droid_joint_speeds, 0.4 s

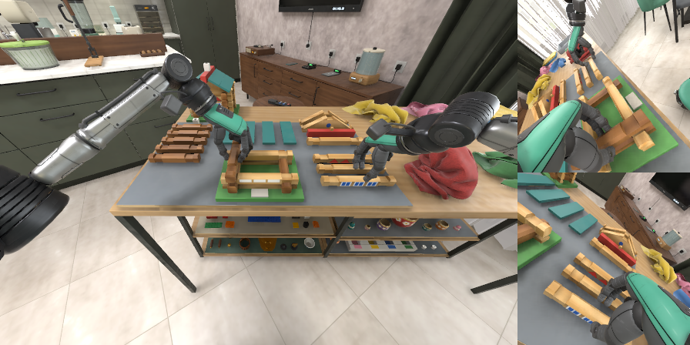R joints 85 76 -65 120 63 -70 46, 539 -281 67, 0 1 -100, 100 0 0, 32, tips 15 23 125, 24 70 125, 6 70 125, -10 40 66, -21 39 59. L joints 87 31 -56 80 96 -87 -44, 572 66 91, -1 3 -100, 0 100 3, 20, tips 15 -28 124, 24 -63 125, 6 -63 126, -10 -43 56, -22 -42 51. Torso joints 153. Base. Head 0 29. Camera 199 0 377, 73 0 -68, 0 -100 0

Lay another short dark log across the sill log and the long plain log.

[0.00, 0.00, 0.00, 0.00, 0.00, 0.00, 0.00, 0.66, 0.000, 0.000, 0.000, 0.000, 0.000, 0.000, 0.000, 0.000, 0.000, 0.000, 0.000, 0.000, 0.000, 0.000, 0.000, -0.04, 0.00, -0.01, 0.01, -0.03, 0.03, -0.01, 0.96, 0.000, 0.000, 0.000, 0.000, 0.000, 0.000, 0.000, 0.000, 0.000, 0.000, 0.000, 0.000, 0.000, 0.000, 0.000, 0.000, 0.000, 0.000, 0.000, 0.00, 0.00]
